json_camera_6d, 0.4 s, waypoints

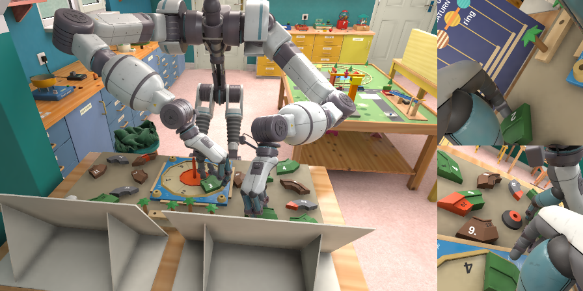R -16 110 951, 0 85 53, 87 26 -42, 39, tips 21 17 153, 22 98 155, 9 55 88. L 123 200 845, 22 90 38, 50 -44 75, 26, tips 21 -26 153, 22 -90 155, 9 -54 85. Base. Camera 648, 0 -85 -52
{"right": {"position": [-0.016, 0.110, 0.951], "rotation": [0.496, -0.457, 0.738, 0.868, 0.258, -0.424], "gripper": 0.039, "thumb": [0.021, 0.017, 0.153], "index": [0.022, 0.098, 0.155], "middle": [0.009, 0.055, 0.088]}, "left": {"position": [0.123, 0.200, 0.845], "rotation": [-0.839, -0.029, 0.543, 0.500, -0.436, 0.749], "gripper": 0.026, "thumb": [0.021, -0.026, 0.153], "index": [0.022, -0.090, 0.155], "middle": [0.009, -0.054, 0.085]}, "base": [0.000, 0.000, 0.000]}

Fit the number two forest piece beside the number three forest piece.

{"right": {"position": [-0.044, 0.056, 0.910], "rotation": [0.519, -0.416, 0.747, 0.854, 0.270, -0.444], "gripper": 0.036, "thumb": [0.021, 0.018, 0.153], "index": [0.022, 0.097, 0.155], "middle": [0.009, 0.055, 0.092]}, "left": {"position": [0.098, 0.173, 0.841], "rotation": [-0.855, -0.017, 0.518, 0.470, -0.450, 0.760], "gripper": 0.011, "thumb": [0.022, -0.039, 0.151], "index": [0.023, -0.076, 0.153], "middle": [0.009, -0.054, 0.080]}, "base": [0.000, 0.000, 0.000]}
